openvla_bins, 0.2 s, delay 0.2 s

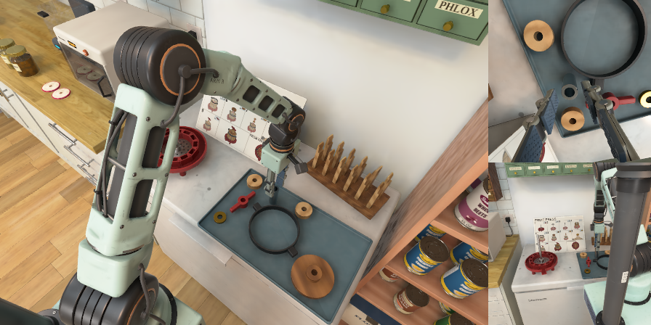R 95 70 877, -1 64 77, -65 58 -49, 41. Base. Camera 815, 1 -64 -77

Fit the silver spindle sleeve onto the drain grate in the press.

128 129 130 128 128 128 76 128 128 128
